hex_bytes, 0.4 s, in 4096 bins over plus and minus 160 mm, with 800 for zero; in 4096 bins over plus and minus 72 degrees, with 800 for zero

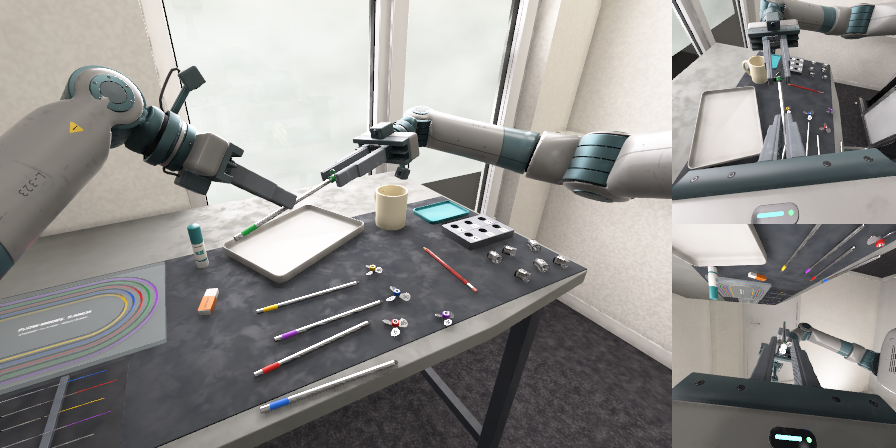R -7 201 571, -71 18 -68, 67 -12 -74, 26. L -88 210 498, 66 62 42, 65 -20 -73, 7. Camera 409, -1 46 89, 100 3 0

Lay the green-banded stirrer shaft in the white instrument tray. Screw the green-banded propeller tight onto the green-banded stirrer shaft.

8008008007FF7FED53D76800800800800800800FF6
